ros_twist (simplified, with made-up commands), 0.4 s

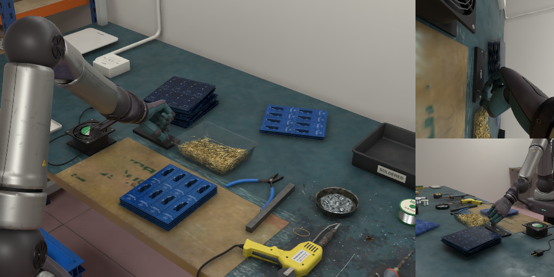R 629 201 18, 45 -45 -77, 71 70 0, 0, tips 17 40 106, 19 50 107, 6 44 68, -10 41 61, -22 40 55. Base. Camera -263 -746 821, 63 57 -53, 67 -74 -1

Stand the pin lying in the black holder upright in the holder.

twist: {linear: {x: -0.001, y: -0.003, z: 0.010}, angular: {x: -0.30, y: -0.32, z: 0.02}}
gripper: {position: 0.000}
thumb: {thumb_x: 0.000, thumb_y: 0.000, thumb_z: 0.000}
index: {index_x: 0.000, index_y: 0.000, index_z: 0.000}
middle: {middle_x: 0.000, middle_y: 0.000, middle_z: 0.000}
ring: {ring_x: 0.000, ring_y: 0.000, ring_z: 0.000}
little: {little_x: 0.000, little_y: 0.000, little_z: 0.000}
cmd_vel: {linear: {x: 0.000, y: 0.000}, angular: {z: 0.000}}
